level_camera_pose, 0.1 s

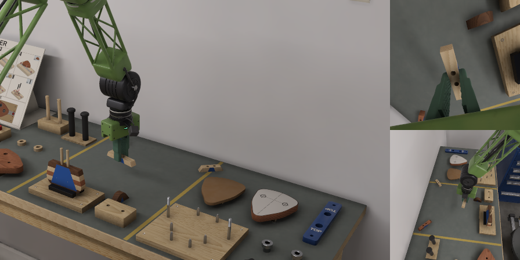R -185 808 1567, 0 100 1, -66 1 -75, 17. Base. Camera 883, 2 41 91, 100 -4 0
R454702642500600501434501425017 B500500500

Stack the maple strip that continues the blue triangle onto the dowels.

R443695636500600499439500421000
